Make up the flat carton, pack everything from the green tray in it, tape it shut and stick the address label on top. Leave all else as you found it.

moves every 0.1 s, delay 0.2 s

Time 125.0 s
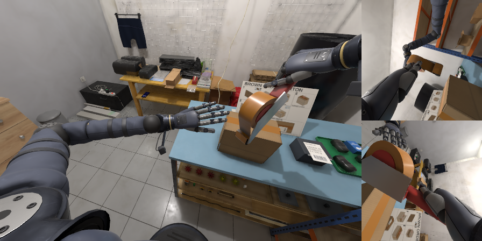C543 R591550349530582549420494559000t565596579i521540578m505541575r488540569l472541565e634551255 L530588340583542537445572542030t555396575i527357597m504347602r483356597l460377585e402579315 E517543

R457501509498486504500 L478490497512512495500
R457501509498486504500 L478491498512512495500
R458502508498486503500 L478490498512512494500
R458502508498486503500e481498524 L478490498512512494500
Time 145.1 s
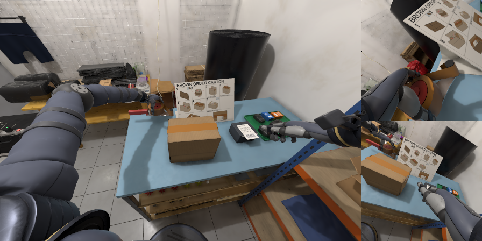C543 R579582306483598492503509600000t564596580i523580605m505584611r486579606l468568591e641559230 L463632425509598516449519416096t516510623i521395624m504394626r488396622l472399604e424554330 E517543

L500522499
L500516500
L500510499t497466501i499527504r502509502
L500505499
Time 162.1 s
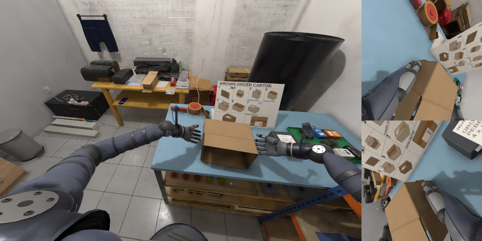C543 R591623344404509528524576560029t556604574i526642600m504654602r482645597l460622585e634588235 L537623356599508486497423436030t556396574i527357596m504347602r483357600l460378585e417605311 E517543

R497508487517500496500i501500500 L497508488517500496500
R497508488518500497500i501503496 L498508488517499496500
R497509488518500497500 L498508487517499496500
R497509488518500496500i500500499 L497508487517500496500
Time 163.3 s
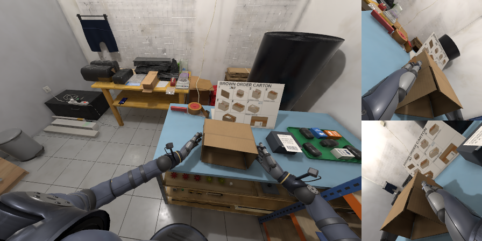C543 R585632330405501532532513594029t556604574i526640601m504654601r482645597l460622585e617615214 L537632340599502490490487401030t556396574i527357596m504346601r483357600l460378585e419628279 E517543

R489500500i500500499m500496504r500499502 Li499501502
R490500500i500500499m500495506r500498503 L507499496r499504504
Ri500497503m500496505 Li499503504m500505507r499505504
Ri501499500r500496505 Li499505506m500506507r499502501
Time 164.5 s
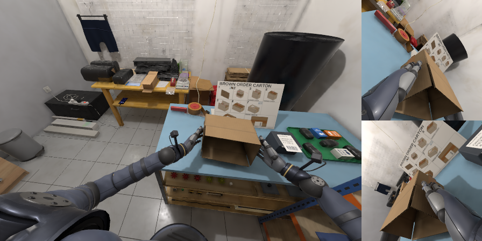C543 R583620333407505535535531588032t556604574i526644594m504657596r481647594l460622585e631598216 L540620343600505494496470405033t556396574i527355595m505343597r482355595l460378585e420625287 E517543

R494482509483496506500i499499503m502490512 L509482505481506502500m500513514r500501503e502473537
R494482509483496506500m502488513r502492509 L508483504481506502500m500513514
R493483510483496507500i499499503m502488514r502492509 L508484504481506501500i499506506r500498498
R493485510482497508500m502487514r502491509 L509485505481506501500i499506507m500513513r500499500
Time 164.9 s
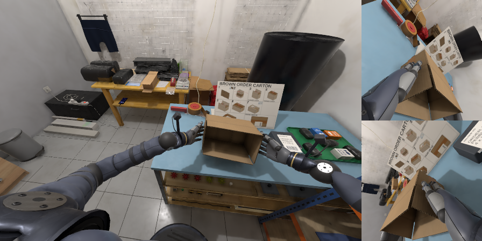C543 R584614336407507535533553578032t556604574i528644593m503658596r481648594l460622585e638582223 L541613347599508492498448415032t556396574i527356596m505344598r482355595l460378585e421616301 E517543

R493487511482497508500i499499502m502487514r502491509 L510487506481506501500
R493490512483497508500i499499502m502485515r502491509 L510490506481506501500i498506507r501502503
R493493513484497508500i499498503m502485515 L511493507481506501500i498506506m499514514r501501502
R493496514484497509500i500499502r502491509e494499530 L511496508481505500500m499514514
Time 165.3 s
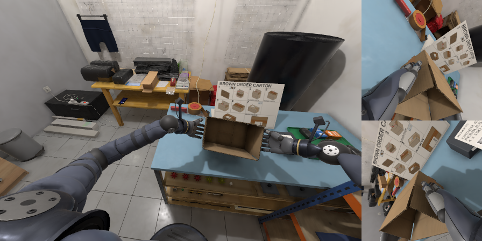C543 R586607340407511534531574560031t556604574i527644596m504656599r482645597l460622585e639576231 L541607351599511489501427432031t556396574i528357597m505345599r482354595l460378585e424608312 E517543

R493499515483497510500m502485515 L512499509480505500500m499515514
R493500516484498510500i500501500r501492508 L512500509480505500500r500500499
R493501516484498510500i499497503r501492508 L513500509481504499500i498505505r500501500
R494501516484499510500i500499500m501485514 L513500509481504499500m500515514r500500499
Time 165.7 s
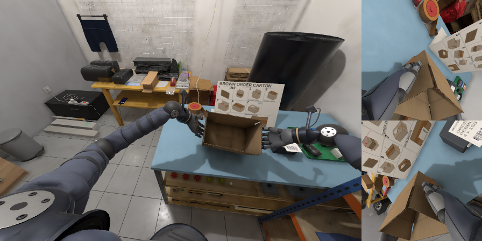C543 R587606346406515531525590535030t556604574i527643598m505654601r483644598l460622585e637574242 L543606358597515484507410457030t556396574i527357597m504345600r482354597l460378585e430602319 E517543

R493501516484499510500i500501498m501485514 L513500509480504499500r500501501
R493501515485499511500 L513501509481503498500i498505506m500515515
R493503515486500511500r500494506 L513502508482502498500m500516515
R492507513489500510500i500503496 L512506505484502497500r500501502
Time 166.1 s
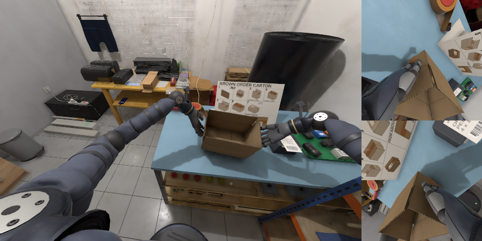C543 R589608351406516529521597512028t556604574i526641600m505653603r483642600l460622585e633573255 L544608364596517479512403478030t556396574i527357597m504345600r482355596l460378585e439597324 E517543

R492511511492500509500i500503495r500495505 L512510502488502496500m500516516
R491515508495500508500m501487513r500496505 L511514500491501495500m500516516
R492517507497500507500i501502495r500496505 L509515499492500495500m500517516r500501501
R500511503499501507500i501502495r500496505 L501509499i498505505m500518517
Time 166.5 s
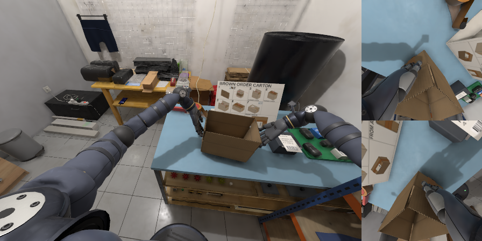C543 R590611356405516525514598490029t556604574i526642599m505653602r483643600l460622585e626573266 L545611369595517474518402500030t556396574i527357597m504345600r482355597l460378585e448594327 E517543

R508503499i500501497r501494506 L493501501
R509501497i500500501m501486512r501498502 L491499501
R508500498i500498504m501491507r500500499 L492498501i501498498m500513511
R505499499i500499502r499504496 L495498500i502496496m500511508
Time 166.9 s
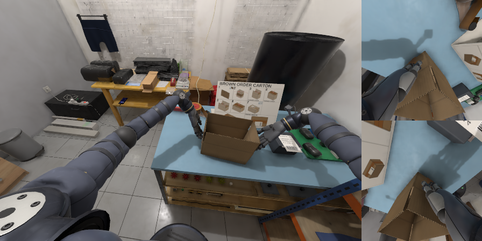C543 R593617357404515524511598484028t556604574i527644594m505650607r483640603l460622585e623575269 L544617371595515473518402507025t556396574i525361601m504351607r482356598l460378585e449595326 E517543

Rm500496502r499505494 Li502496496m500506505
Lm500502502
Rm499497502 Li500499499m500501501r500499499
Rm499498502 Lm500499499
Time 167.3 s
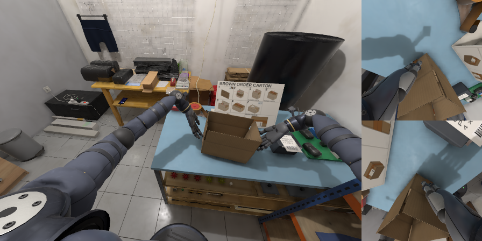C543 R595617356404512525509599486025t556604574i527643597m506644611r482643600l460622585e624576269 L541617371595513473515401508022t556396574i527358598m504360615r482356598l460378585e447596326 E517543

R500499499m499500501 L500498499m500498498
R504496498m499501500 L497496500500501498500m500497498e495496502
R509493496501501501500e506494494 L493492502m500497498e493495502
R514487493503501500500m500507493 L489486504502501498500m500495495
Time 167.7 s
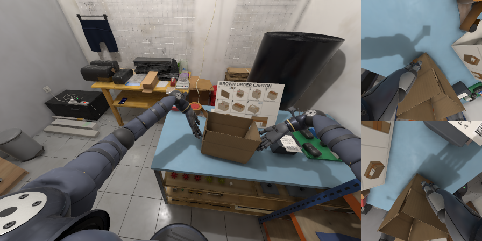C543 R595616356404511525508599486025t556604574i527644597m505645610r482645598l460622585e624576268 L541616371595512473515401508025t556396574i527357597m504356612r482355597l460378585e446596325 E517543

R518481490504501500500m500508492 L486481503503501498500m500493492
R516473489505502500500 L486474501505501498500m500494493
R510467489507501499500 L489467498507501497500m500496495
R505461489509500498500m500501499 L491460495508501497500
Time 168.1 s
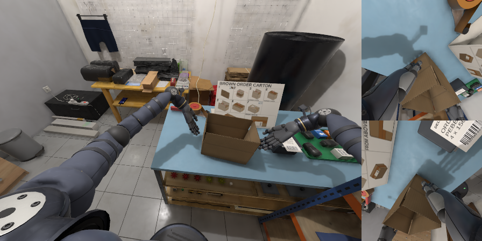C543 R602609353404510527507599490029t556604574i527644597m504652604r482645597l460622585e627573264 L536609372595510472511401504028t556396574i527357597m504349605r482355597l460378585e442594326 E517543

R503456490510500497500 L492456493509500497500
R501455490510500497500 L494455492510500497500
R500456490509500497500e510483482 L494457492509500497500
R501466492507500498500 L495466494507500497500
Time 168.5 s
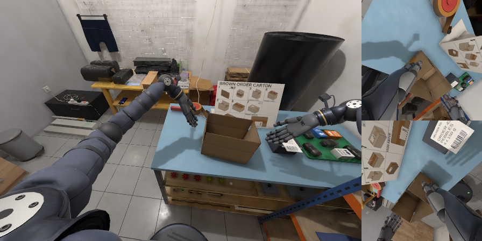C543 R604591349405509529511599504030t556604574i527644597m504653602r482645597l460622585e634568254 L532591370596510472507401491030t556396574i527357597m504347602r482355597l460378585e436590327 E517543

R501478492505500499500 L494477496506501498500
R499497481502500499500 L481487502508505501500e487488500
R499514467499500498500 L466495507511509504500
R498521460498500497500 L458498507512511506500
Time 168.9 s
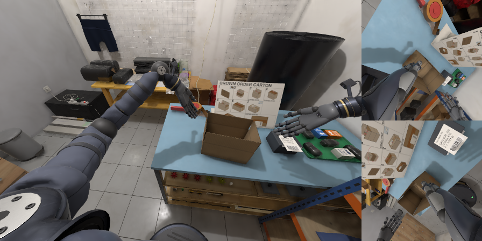C543 R604578344405509530514598513030t556604574i527644597m504653602r482645597l460622585e637562247 L529577368595510472504402479030t556396574i527357597m504347602r482355597l460378585e432586328 E517543

R498521459498500497500 L457499507512511506500
R498521460498500497500 L458498508512511506500
R498521461498500497500 L459499508512511506500
R499521461498500497500 L459498507513511506500
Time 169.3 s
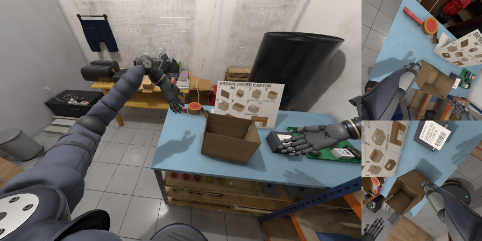C543 R603588327406514531518598511030t556604574i527644597m504653602r482645597l460622585e641563231 L511578371589524461508408461030t556396574i527357597m504347602r482355597l460378585e423581327 E517543

R499521460498500497500 L459498507513511505500
R498521460498500497500 L459498507512510505500
R498521461498500497500 L459499507512510506500
R498521461498500497500 L459499507513511506500
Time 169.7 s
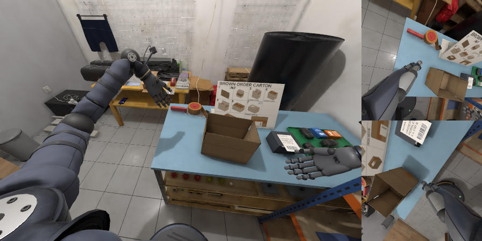C543 R603598309407519531523597508030t556604574i527644597m504653602r482645597l460622585e642561213 L492577374579540453507418443030t556396574i527357597m504347602r482355597l460378585e415577324 E517543

R498521460498500497500 L459498507513511506500
R498521460498500497500 L459498507513510506500
R498521460498500497500 L459498506512510506500
R499521461498500497500 L459498506512511506500
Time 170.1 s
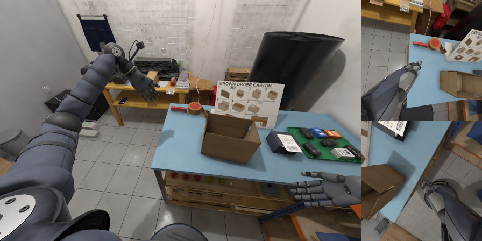C543 R602607292408524531527596505030t556604574i527644597m504653602r482645597l460622585e639556197 L473577377566556450503432427030t556396574i527357597m504347602r482355597l460378585e408573321 E517543

R499521461498500497500 L460499507513511506500
R498521461498500496500e486487474 L460499507513511506500e484491488
R498521460498500496500 L459499506512510506500
R498520460498500497500 L459498505512510506500
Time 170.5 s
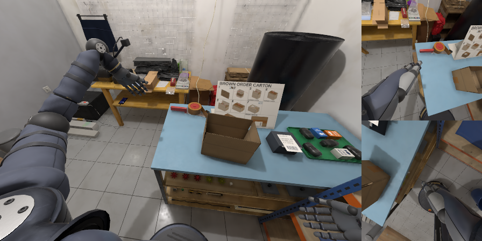C543 R601617274410530531532595502030t556604574i527644597m504653602r482645597l460622585e634549185 L454577380553571453496447415030t556396574i527357597m504347602r482355597l460378585e402570317 E517543

R498521460498501497500 L459498506513511506500
R498521461498501497500 L459499506513511506500
R498521461497500497500 L460500506512510506500
R498521461497500497500 L460499506512510506500
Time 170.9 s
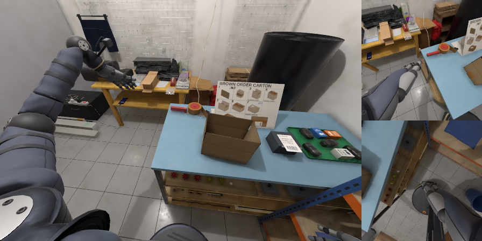C543 R600625259411534531536593500030t556604574i527644597m504653602r482645597l460622585e627542175 L438577383540582459487461409030t556396574i527357597m504347602r482355597l460378585e396567313 E517543

R498521460498500497500e488491488 L459499505513511506500
R498521460498500497500e488492487 L459499505513511505500
R498521460498500497500 L459499505513511505500
R499521461498500496500 L459499505513510506500
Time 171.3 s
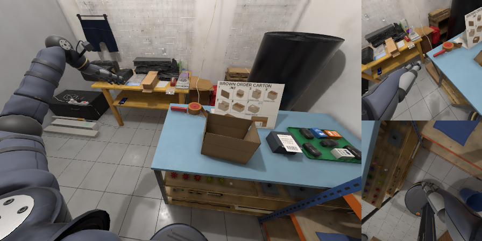C543 R599636239413539530540591496030t556604574i527644597m504653602r482645597l460622585e622537170 L417577386525593472473479406030t556396574i527357597m504347602r482355597l460378585e391565308 E517543

R499521461498501496500 L459500505512510506500
R498521460498501497500 L459500505512511506500
R498519463498500497500 L462499505512510506500
R499511478498500498500 L477499503508506504500
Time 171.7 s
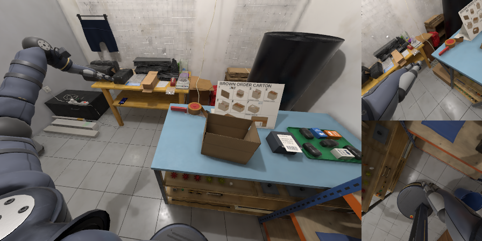C543 R599645223415544530544589494030t556604574i527644597m504653602r482645597l460622585e618535166 L400577388515598485461492408030t556396574i527357597m504347602r482355597l460378585e387564304 E517543

R500504493 L493500501
hold
hold
hold
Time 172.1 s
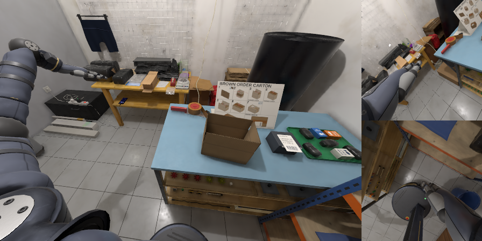C543 R599650213417547529547588492030t556604574i527644597m504653602r482645597l460622585e616535164 L389577390509600496452501412030t556396574i527357597m504347602r482355597l460378585e387563303 E517543

hold
hold
R500500501 L500500500
hold
hold
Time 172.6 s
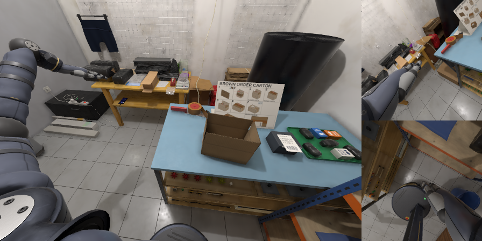C543 R599650213417547529547588492030t556604574i527644597m504653602r482645597l460622585e617535164 L389577390509600496452500412030t556396574i527357597m504347602r482355597l460378585e387563303 E517543

hold
B499500497
B496500488
B491500474
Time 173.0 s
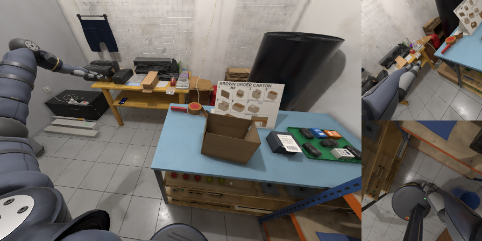C543 R598650213417547529547588492030t556604574i527644597m504653602r482645597l460622585e617535164 L389577390509600496452500412030t556396574i527357597m504347602r482355597l460378585e386563303 E517543

L502499499 B487500460
R500500498 B483501450
R500500498 B480501441
L501500500 B478501435
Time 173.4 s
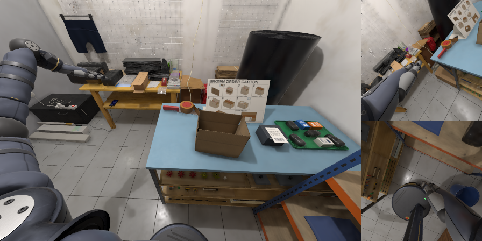C543 R598650213417547529547588492030t556604574i527644597m504653602r482645597l460622585e617535164 L390577390509599495452500412030t556396574i527357597m504347602r482355597l460378585e387563303 E517543

B477502430
B476502427
B476502428
L500499500 B477502433
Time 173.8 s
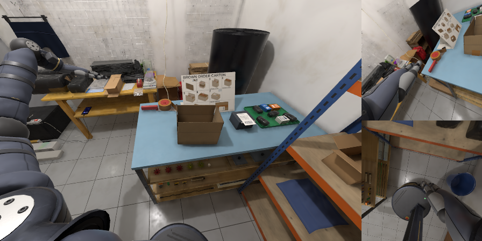C543 R598650213417547529547588492030t556604574i527644597m504653602r482645597l460622585e617535164 L390577390509600496452500412030t556396574i527357597m504347602r482355597l460378585e387563303 E517543

B479501438
B481501446
L498501500 B485501454
B489501466
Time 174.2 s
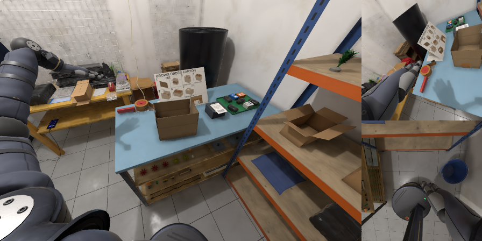C543 R598650213417547529547588492030t556604574i527644597m504653602r482645597l460622585e618535168 L390577390509600496452500412030t556396574i527357597m504347602r482355597l460378585e385563302 E517543

B493500480
L499501501 B498500491
R500499502 L498501500 B506500494
B515500488
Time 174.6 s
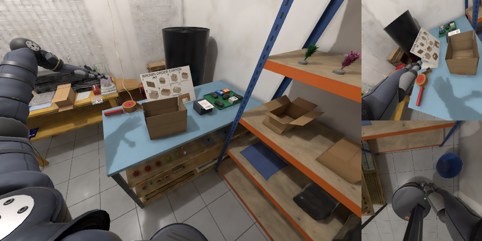C543 R598650213417547529547588492030t556604574i527644597m504653602r482645597l460622585e616535165 L390577390509600496452500412030t556396574i527357597m504347602r482355597l460378585e386563303 E517543

B523500478
R501501502 L503501504 B532499469
R501501501 B541499463
B548498458
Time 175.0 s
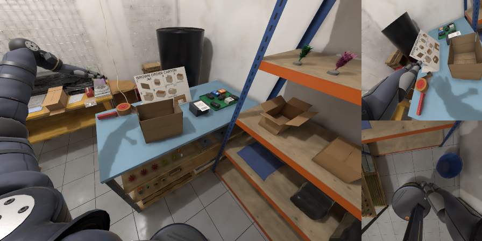C543 R599650214417547529547588492030t556604574i527644597m504653602r482645597l460622585e617535165 L390577390509600496452501412030t556396574i527357597m504347602r482355597l460378585e385563300 E517543

R501500501 L501501502 B554498453
B559497449
B563497446
R501501500 B566496444
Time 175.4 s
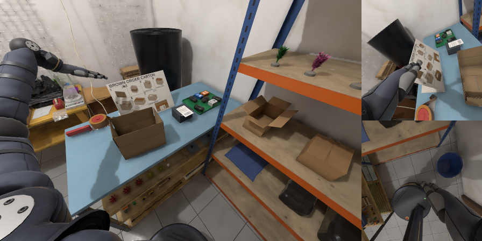C543 R599650213417547529547588492030t556604574i527644597m504653602r482645597l460622585e617535164 L390577390509600496452501412030t556396574i527357597m504347602r482355597l460378585e385563298 E517543

B568496443
B568496444
L501499500 B566496445
B564497447
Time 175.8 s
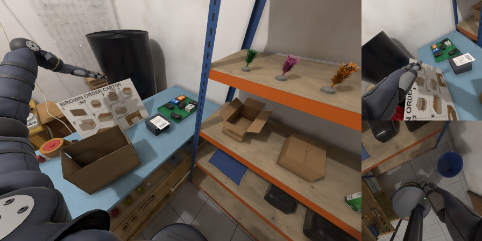C543 R598650213417547529547588492030t556604574i527644597m504653602r482645597l460622585e617535164 L390577390509599496452500412030t556396574i527357597m504347602r482355597l460378585e387563303 E517543

B560497451
B555497454
B549497458
B543498466
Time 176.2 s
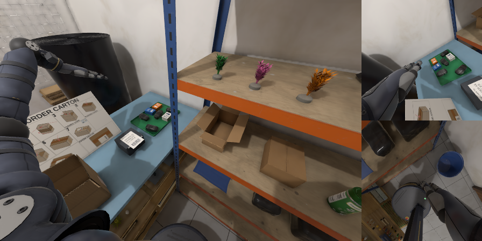C543 R598650213417547529547588492030t556604574i527644597m504653602r482645597l460622585e617535163 L390577390509600495452500412030t556396574i527357597m504347602r482355597l460378585e384563298 E517543

B535499474
L498499497 B526499480
R499499499 B516499486
L498498496 B507499494
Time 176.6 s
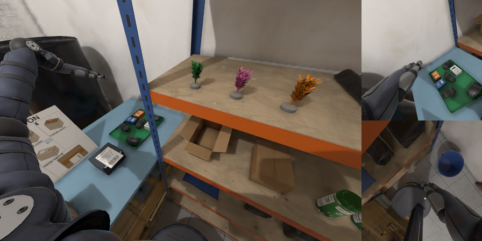C543 R598650213417547529547588492030t556604574i527644597m504653602r482645597l460622585e616535163 L390577390509600495452500412030t556396574i527357597m504347602r482355597l460378585e385563300 E517543

L498498497
R500500499
hold
hold
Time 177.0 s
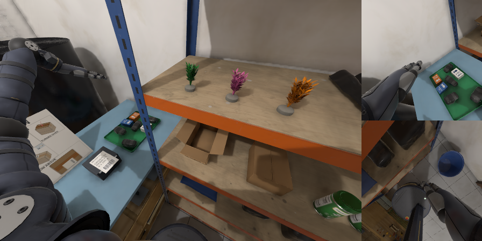C543 R598650213417547529547588492030t556604574i527644597m504653602r482645597l460622585e617535165 L389577390509600496452500412030t556396574i527357597m504347602r482355597l460378585e387563303 E517543

hold
hold
hold
Lt501501500 B500500500
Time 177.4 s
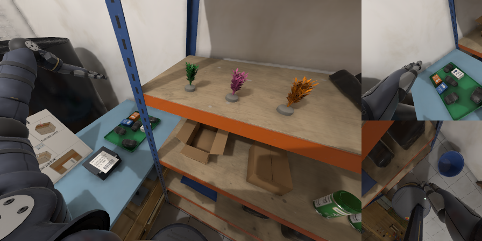C543 R598650213417547529547588492030t556604574i527644597m504653602r482645597l460622585e617535164 L389577390509600496452500412030t556396574i527357597m504347602r482355597l460378585e386563303 E517543

Lt516514508i499507508m500504505r500502502
Lt523541526i497517516m500518515r502509509l502502503
Lt506570542i496526521m500529520r503521517l504505507
Lt465588542i496525516m500538516r504524517l509514514
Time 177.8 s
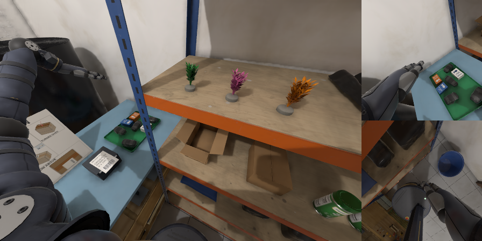C543 R598650213417547529547588492030t556604574i527644597m504653602r482645597l460622585e617535164 L389577390509600496452500412034t565404579i526360602m504349605r482356599l460378585e386563303 E517543

Lt444576524i497520511m500526509r503521512l509515513
Lt455546506i498512505m500516503r502518508l506509508
Lt478522497
Lt491508498r501507502l502503502
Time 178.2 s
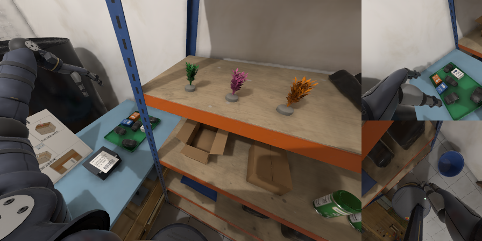C543 R598650213417547529547588492030t556604574i527644597m504653602r482645597l460622585e617535165 L389577390509600496452500412094t533499626i521392623m504389625r487384618l470392599e387563303 E517543

Lt493503499
hold
Ll500498499
L501507500
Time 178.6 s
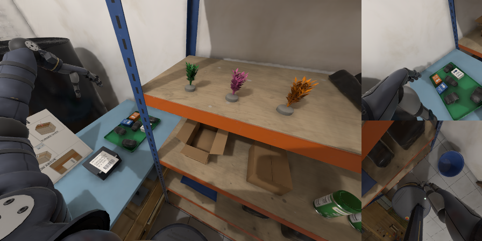C543 R598650213417547529547588492030t556604574i527644597m504653602r482645597l460622585e617535165 L389577390509600496452500412096t517512623i521395624m504393625r488393621l473398603e386563303 E517543

L503523499
L504537498
L505542499500501500500
L504536499
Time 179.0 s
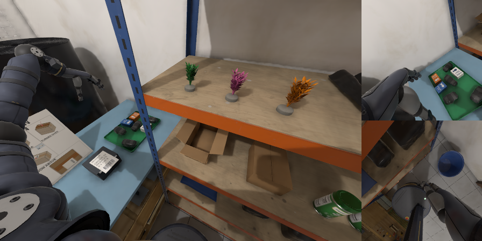C543 R598650213417547529547588492030t556604574i527644597m504653602r482645597l460622585e617535164 L390582390509600496452500412096t515512623i521395624m504393625r488393621l472396602e385564301 E517543

L503518499
hold
L500499500
L500500500
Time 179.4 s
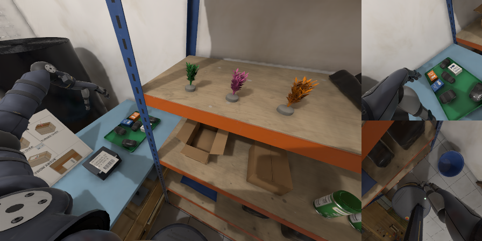C543 R599650213417547529547588492030t556604574i527644597m504653602r482645597l460622585e617535164 L392596389508600495451500413096t515512623i521395624m504393625r488393621l472396602e383568296 E517543

hold
hold
L500500500
L500500500
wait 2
L502509502498500500500t500494502i500511502m500507500r500507500l500505503
